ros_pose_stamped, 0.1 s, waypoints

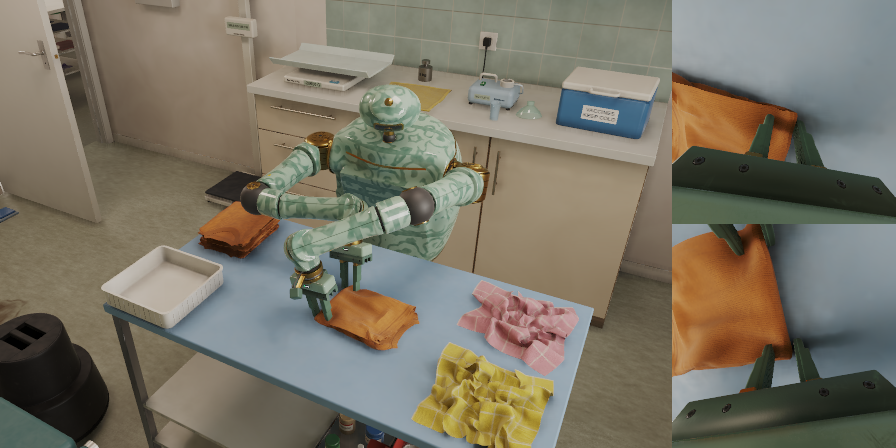R 465 41 18, 28 14 -95, -12 -98 -18, 28. L 604 31 17, -8 18 -98, -11 -98 -17, 28. Base. Camera 1594 642 1001, -74 -42 -52, -49 87 -2
right_pose: {position: {x: 0.4650, y: 0.0407, z: 0.0180}, orientation: {x: -0.985, y: 0.070, z: -0.135, w: 0.081}}
right_gripper: {position: 0.0278}
left_pose: {position: {x: 0.6041, y: 0.0313, z: 0.0175}, orientation: {x: -0.994, y: 0.050, z: 0.045, w: 0.088}}
left_gripper: {position: 0.0282}
base: {forward: 0.0000, left: 0.0000, turn_left: 0.000}

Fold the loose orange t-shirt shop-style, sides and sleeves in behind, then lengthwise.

right_pose: {position: {x: 0.4655, y: 0.0430, z: 0.0165}, orientation: {x: -0.985, y: 0.071, z: -0.134, w: 0.081}}
right_gripper: {position: 0.0238}
left_pose: {position: {x: 0.6039, y: 0.0330, z: 0.0148}, orientation: {x: -0.994, y: 0.054, z: 0.045, w: 0.086}}
left_gripper: {position: 0.0232}
base: {forward: 0.0001, left: -0.0004, turn_left: 0.000}
